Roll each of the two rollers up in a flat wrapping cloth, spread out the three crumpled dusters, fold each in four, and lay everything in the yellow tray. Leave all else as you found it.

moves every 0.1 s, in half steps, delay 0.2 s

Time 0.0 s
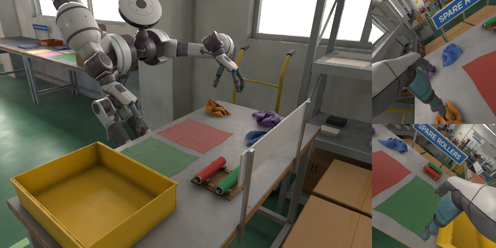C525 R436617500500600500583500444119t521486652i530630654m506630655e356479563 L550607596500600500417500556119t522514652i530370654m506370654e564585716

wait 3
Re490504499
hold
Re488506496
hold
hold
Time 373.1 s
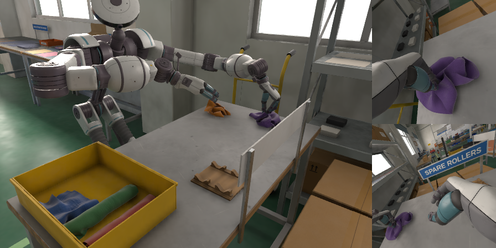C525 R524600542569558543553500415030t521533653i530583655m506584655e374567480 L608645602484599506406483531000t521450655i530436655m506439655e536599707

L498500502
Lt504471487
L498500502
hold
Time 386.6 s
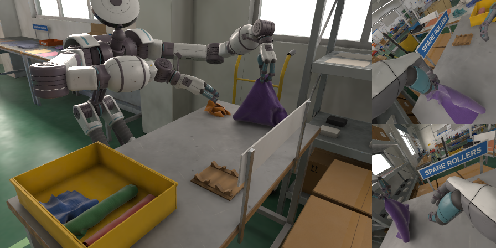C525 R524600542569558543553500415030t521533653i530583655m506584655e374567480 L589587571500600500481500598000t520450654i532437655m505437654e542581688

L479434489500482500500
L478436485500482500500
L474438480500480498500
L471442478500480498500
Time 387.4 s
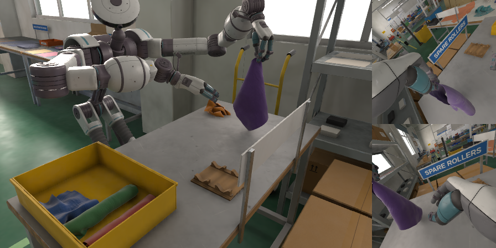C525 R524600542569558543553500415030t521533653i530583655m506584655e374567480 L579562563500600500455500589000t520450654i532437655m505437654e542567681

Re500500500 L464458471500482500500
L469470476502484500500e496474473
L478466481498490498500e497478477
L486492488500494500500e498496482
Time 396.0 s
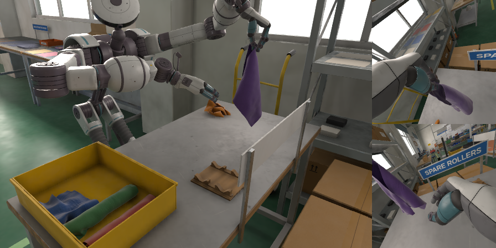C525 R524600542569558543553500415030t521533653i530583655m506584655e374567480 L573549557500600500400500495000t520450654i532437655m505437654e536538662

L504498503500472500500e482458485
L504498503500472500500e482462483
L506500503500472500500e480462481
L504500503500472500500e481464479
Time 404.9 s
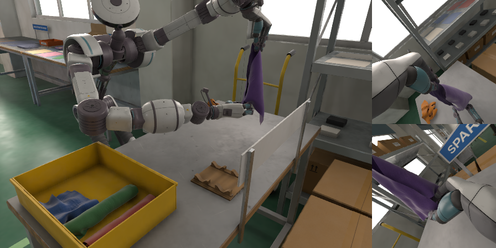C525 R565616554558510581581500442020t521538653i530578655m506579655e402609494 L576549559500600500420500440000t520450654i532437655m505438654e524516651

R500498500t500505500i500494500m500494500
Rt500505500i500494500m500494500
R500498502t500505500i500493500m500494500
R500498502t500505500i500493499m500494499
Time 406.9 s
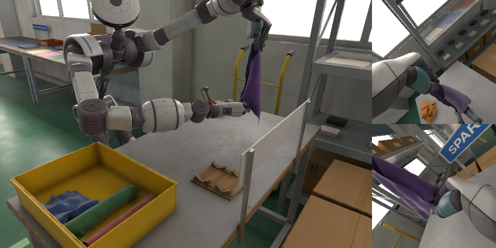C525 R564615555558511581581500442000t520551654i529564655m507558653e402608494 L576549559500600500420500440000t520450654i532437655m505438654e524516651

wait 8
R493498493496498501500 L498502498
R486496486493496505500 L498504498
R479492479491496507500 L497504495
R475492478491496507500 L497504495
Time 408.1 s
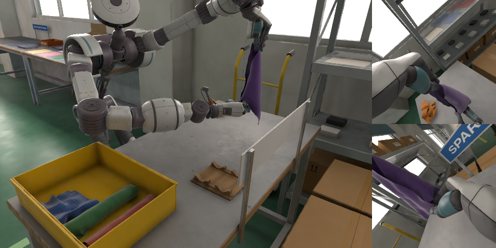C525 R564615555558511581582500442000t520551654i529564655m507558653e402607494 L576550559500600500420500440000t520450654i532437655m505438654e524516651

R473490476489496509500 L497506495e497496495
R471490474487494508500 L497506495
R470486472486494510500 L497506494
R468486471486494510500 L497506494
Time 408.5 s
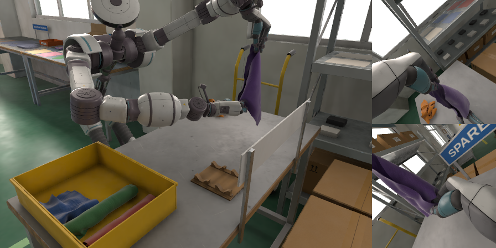C525 R559614550554519582583500445000t520551654i529564655m507558653e399593489 L575551558500600500420500440000t520450654i532437655m505438654e524516651

R468482469484494512500 L497508494
R468484469482492512500 L495508493
R468478467480492511500 L495510493
R466478467480492511500e494376513 L495510493
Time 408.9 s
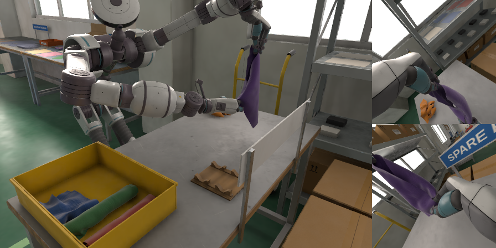C525 R552612544549531581585500448000t520551654i529564655m507558653e395572486 L574552556500600500420500440000t520450654i532437655m505438654e524517650

R466472467480492511500e491378519 L495508491
R468472467480492513500e500378528 L495508491
R468474467478490513500e501380535 L495510491e495498491
R470472468478490513500 L495510491e493490493
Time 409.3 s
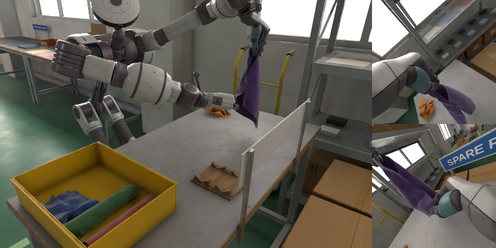C525 R545608537543545579588499452000t520551653i529564655m507558653e393548487 L573554555500600500420500440000t520450654i532437655m505438654e524517648

R470470466478492511500 L495508491e491488493
R471468464476492511500 L493510491e493490493
R473472462476490513500 L493510491e495496493
R477466464476490511500 L493510491e499502492
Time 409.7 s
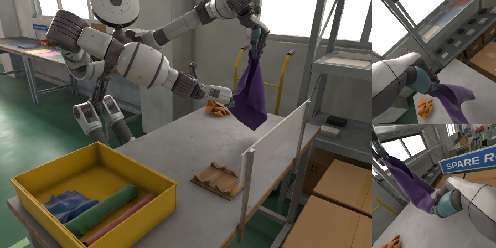C525 R539603530534559573591500458000t520551653i529564655m507558653e392526494 L572556553500600500420500440000t520450654i532437655m505438654e522516647

R478468467476490511500e502434541 L495512491e499504492
R481466465476490511500e494452527 L495512491
R483466465476490511500e491466519 L495510491
R483464465477492509500e490472515 L493510489
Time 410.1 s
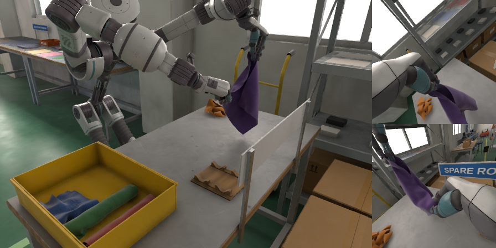C525 R533597521525573564593500463000t520551653i529564655m507558653e392510502 L571559551500600500420500440000t520450654i532437655m505438654e522516645

R487464466477492509500e492474517 L493512489
R490462466477492509500e496476518 L495510491
R492462471477492509500e500476518 L495510491
R494462471479492507500e502476518 L495508491
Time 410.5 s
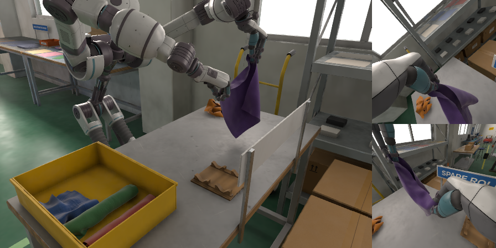C525 R529591514518583554595500469000t520551653i529564655m507558653e390504506 L570561549500600500420500440000t520450654i532437655m505438654e522517644

R496464471479490505500e504480517 L495510491
R498464471479490505500e506482517 L495510493
R501464476481492505500e508482517 L495510491
R501464478481494505500e508482517 L497508494
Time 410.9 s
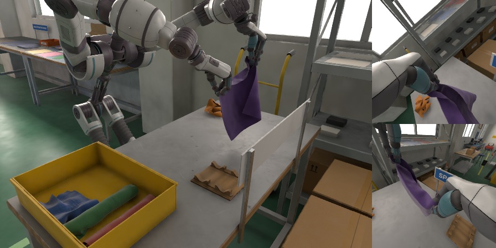C525 R527583506510592539597500475000t520552653i529564655m507558653e389499509 L569563547500600500420500440000t520450654i532437655m505438654e522518642

R503468480481494505500e507482519 L497508494
R502470484481494503500e508484517 L497508494
R504470486483494504500e508484517 L495506493
R504470486483496504500e508484517 L497506495
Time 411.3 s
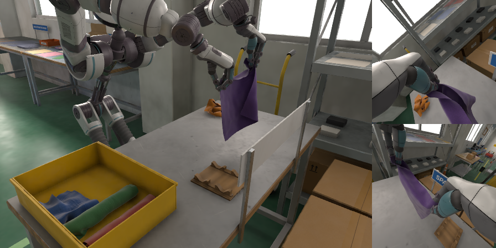C525 R527576500505596526598500480000t520552653i529564655m507558653e391496513 L568565546500600500420500440000t520450654i532437655m505438654e522518641

R504474486485496504500 L497506495
R504478488488496502500 L497506495
R505480491490496503500 L497504495
R505484493490496503500e505496507 L497504495
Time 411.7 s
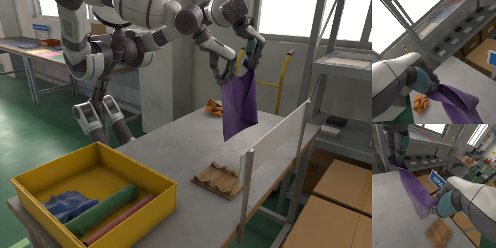C525 R528570497502599515599500484000t520552653i529564655m507558653e392493516 L567566544500600500420500440000t520450654i532437655m505438654e521519640

R503490496
hold
hold
hold
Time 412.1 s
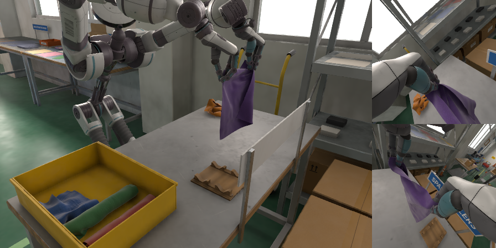C525 R529567495501600508599500486000t520552653i530564655m507558653e393492517 L567567544500600500420500440000t520450654i532437655m505438654e521519639

hold
hold
hold
hold
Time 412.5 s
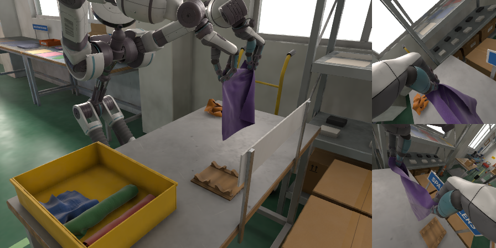C525 R529567495501600508599500486000t520552653i530564655m507558653e393492517 L567567544500600500420500440000t520450654i532437655m505438654e521519639

hold
hold
hold
hold
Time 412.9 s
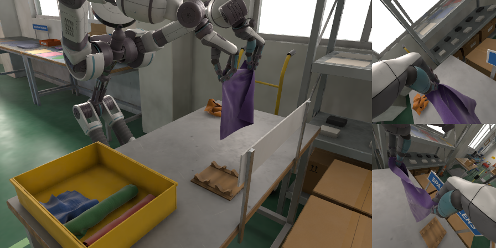C525 R529567495501600508599500486000t520552653i530564655m507558653e393492517 L567567544500600500420500440000t520450654i532437655m505438654e521519639

hold
hold
hold
hold
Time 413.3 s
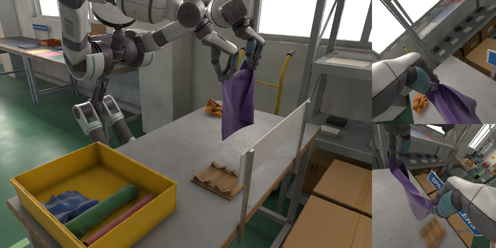C525 R529567495501600508599500486000t520552653i530564655m507558653e393492517 L567567544500600500420500440000t520450654i532437655m505438654e521519639

hold
R500502500500498500500 L502502498500494500500
R502504500498494500500e496516483 L502504498500488500500
R502508498498488500500e496526473 L502508498500482500500e487494478
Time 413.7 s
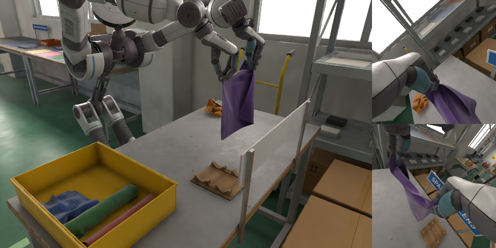C525 R529567495501600508599500486000t520552653i530564655m507558653e393492517 L567567544500600500420500440000t520450654i532437655m505438654e521519639

R503510496498486500500e498532471 L504508499502478500500e479486475
R505508497498484500500e500534472 L506508499502474500500e482494469
R504510499496482499500e502536470 L504510499500472500500e488508468
R506508499496480499500e502536472 L506510499500472500500
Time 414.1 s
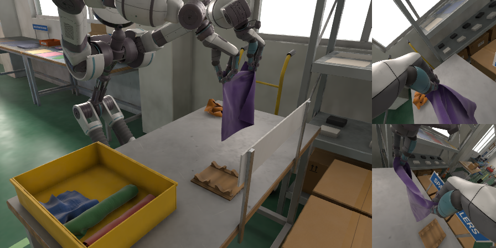C525 R529568495500600507600500494000t520552653i530564655m507558653e393496513 L568568543500600500429500430000t520450653i532437655m505438654e519518635

R506512499498480500500e504540472 L506510499502472498500
R505512497498482500500e504538474 L506510499502472498500e483506465
R505510497496482499500e505536476 L504512499500472500500e475496464
R502508498496482499500e507536479 L506508499500472500500e471490464
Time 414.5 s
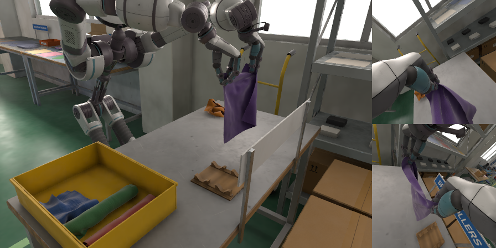C525 R531570495500600505600500508000t520552653i530564655m507558653e393504507 L569570543500600500445500417000t520449653i532437655m505438654e517521629

R502510498498482500500e509536479 L506508501500472500500e469494459
R504508499498482500500e510530485 L506508499500472500500e467496459
R504512499498482500500 L506510499500472500500e468500457
R504510499498484500500 L504508499502476498500e469502459
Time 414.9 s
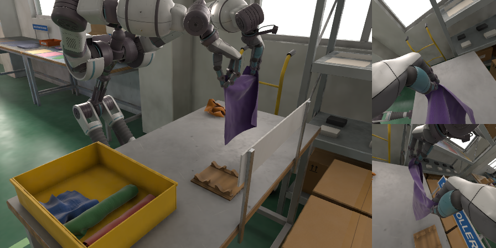C525 R531572494500600502598499519000t520552653i530564655m507558653e395511503 L570572543500600500460500408000t520449653i532437655m505438654e511520621

R504508499498486500500 L504504499502480498500e470504466
R502504500498490502500 L502506500500484500500e479504473
R500504500498494502500 L502504500500490500500
R502498500498496500500 L502500500500494500500
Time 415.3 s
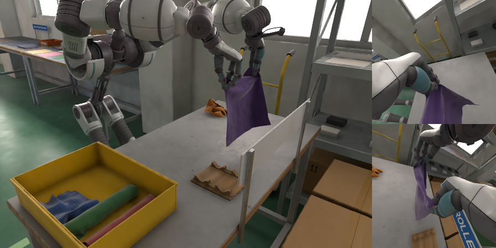C525 R532574494500600501595500532000t520552653i530564655m507558653e397516501 L571574543500600500479500402000t520449653i532437655m505438654e505520613

hold
hold
hold
hold
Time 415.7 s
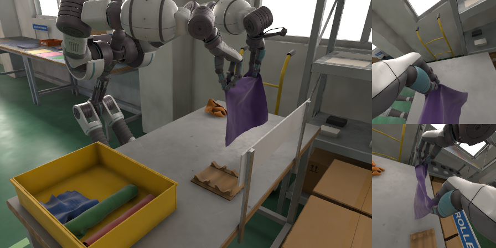C525 R532574494500600500594500534000t520552653i530564655m507558653e398517501 L571575543500600500483500402000t520449653i532437655m505438654e504521610

hold
hold
hold
hold
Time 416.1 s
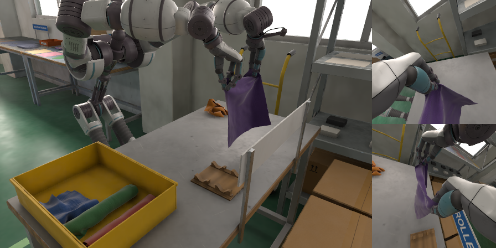C525 R532574494500600500594500534000t520552653i530564655m507558653e398517501 L571575543500600500482500402000t520449653i532437655m505438654e504521610

hold
hold
hold
hold
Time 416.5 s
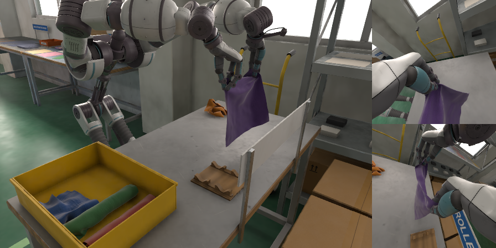C525 R532574494500600500594500534000t520552653i530564655m507558653e398517501 L571575543500600500482500402000t520449653i532437655m505438654e504521610

hold
hold
hold
hold
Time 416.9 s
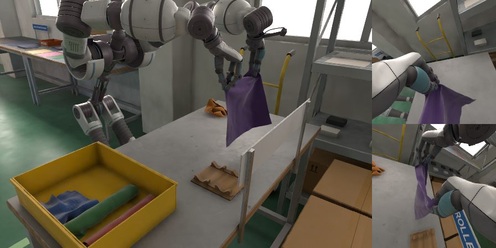C525 R532574494500600500594500534000t520552653i530564655m507558653e398517501 L571575543500600500482500402000t520449653i532437655m505438654e504521610

hold
hold
hold
hold
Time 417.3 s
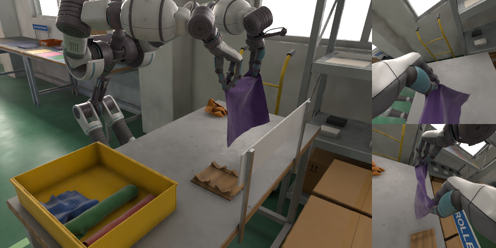C525 R532574494500600500594500534000t520552653i530564655m507558653e398517501 L571575543500600500482500402000t520449653i532437655m505438654e504521610

hold
hold
hold
hold
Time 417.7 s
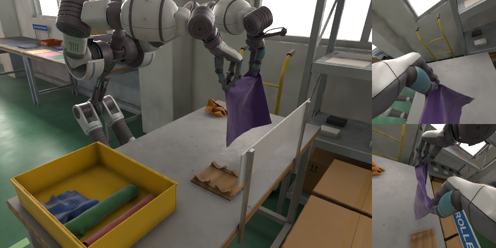C525 R532574494500600500594500534000t520552653i530564655m507558653e398517501 L571575543500600500482500402000t520449653i532437655m505438654e504521610

hold
hold
hold
hold
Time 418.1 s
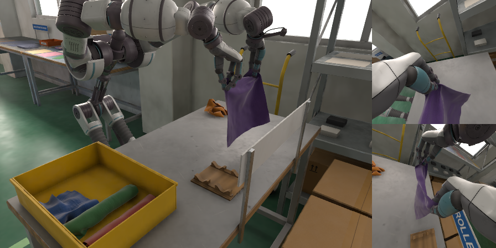C525 R532574494500600500594500534000t520552653i530564655m507558653e398517501 L571575543500600500482500402000t520449653i532437655m505438654e504521610

hold
hold
hold
R495510503500498500500 L497510506
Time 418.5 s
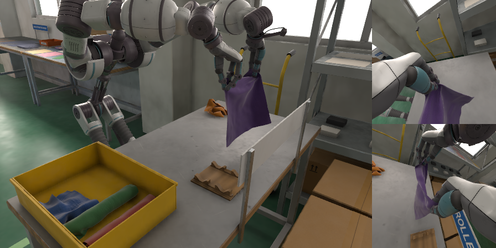C525 R532574494500600500594500534000t520552653i530564655m507558653e398517501 L571575543500600500482500402000t520449653i532437655m505438654e504521610

R489522507500496500500 L493520509500502500500
R484534512500494500500 L486532514500504500500e521488535
R480538515500492500500 L481540518500504500500e530494543
R477544519500492500500 L477546521500504500500e536498547
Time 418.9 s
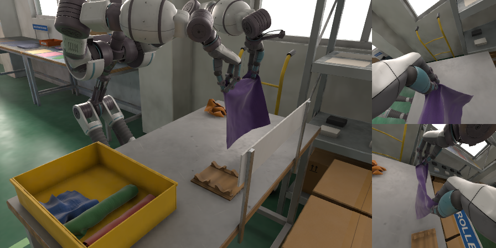C525 R531577495500600500594500535000t520552653i530564655m507558653e397517500 L570577544500600500481500402000t520449653i532437655m505438654e505520612

R475546521500492500500 L475546521500506500500
R471548522500494500500 L470546524500508500500e528494546
R466548524502494502500 L468544526500508500500e536506549
R464546525502494502500e469528478 L468542528500508502500
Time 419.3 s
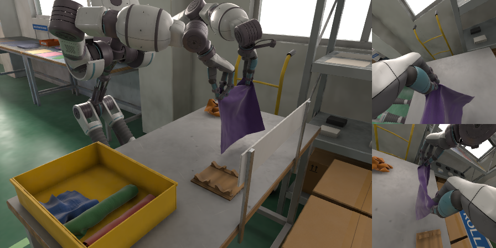C525 R526586499500600499591500540000t520552653i530564655m507558653e393520497 L565587548501600500477500403000t519449653i532437655m505438654e511518621

R466542528500494500500e467532475 L470542528500510502500
R466544526500494500500 L468544528500510502500
R466542526500494500500 L466542528502510500500
R464544525500494500500 L466540530502510500500
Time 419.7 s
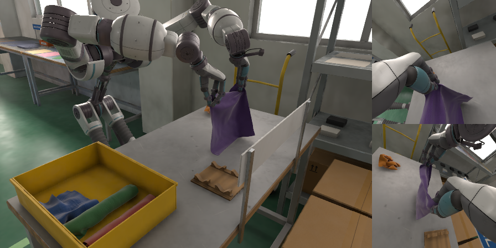C525 R519595504500600500590500544000t520552653i530564655m507558653e386524493 L558596553501600500471500404000t519449653i532437655m505438654e517518631

R466544528500494500500 L468542530500512502500
R466542528500494502500 L468542528500514502500
R466542526502494502500 L468542530500514500500e510496528
R466542526502494500500 L468542530502514500500e509496525
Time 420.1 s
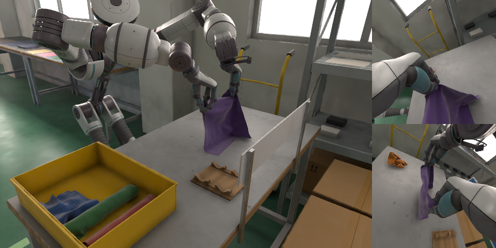C525 R512604510500600499588500547000t520552653i530564655m507558653e380527490 L551604559500600500463500407000t519449653i532437655m505438654e520518638

R464544525500494500500 L468542528502514500500e509498523
R464542525500494500500 L468542528500514502500e509500521
R466542528 L468544530500514502500
R466544528500496502500 L468542530500514500500
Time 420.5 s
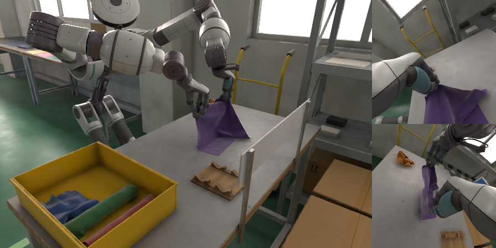C525 R505613515500600500586500551000t520552653i530564655m507558653e376529489 L544613564501600500454500411000t519450653i532437655m505438654e522517643

R466542528500496502500 L468542530502516500500
R464542525500496500500e476530487 L468542530502516500500
R464542525500496500500e474536484 L468542530502514500500e519522523
R464544525 L466542528500514500500e528538528
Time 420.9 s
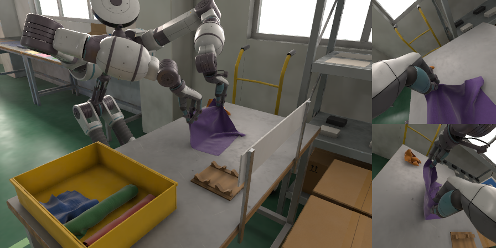C525 R499621520500600500585500553000t520552653i530564655m507558653e372530487 L537621569501600500446500416000t519450653i532437655m505438654e524518647

R466542528 L468544528500514502500
R466542528500498500500 L470542530500514502500
R464540527500496500500 L467542532502514500500
R462540527 L466540530502514500500
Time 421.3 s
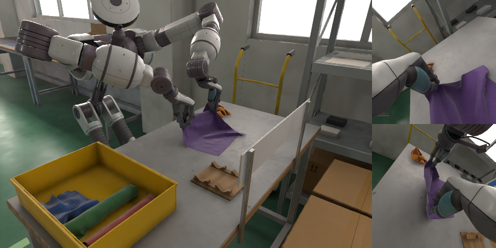C525 R491630526500600500584500554000t520552653i530564655m507558653e368535485 L529630575500600500436500423000t519450653i532438655m505437654e528523652

R462540527e485520494 L466540530500514500500
R462538529e479528491 L465538532500512500500e520534519
R464536529e481524493 L465538532502512500500e524542519
R468532526e483522494 L470534530502510500500
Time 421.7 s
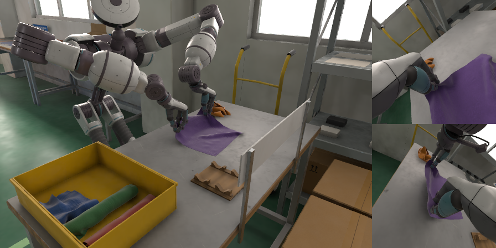C525 R484638532500600500583500555000t520552653i530564655m507558653e365537484 L523638580500600500430500429000t519450653i532438655m505437654e529526654

R471528522e485528494 L474528525500508500500
R478520515e487522494 L479518517500506500500
R484514510 L486512512502504500500
L495506505
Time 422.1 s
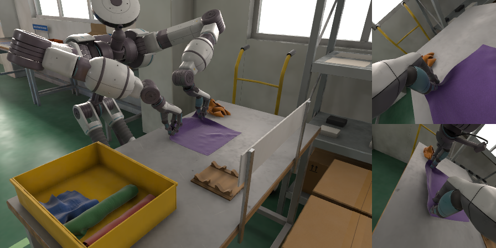C525 R477645538500600500583500555000t520552653i530564655m507558653e361542483 L515645587500600500424500435000t518450653i532438655m505437654e532532656

L499506504
R500500498 L502502502500502500500
hold
R498500498
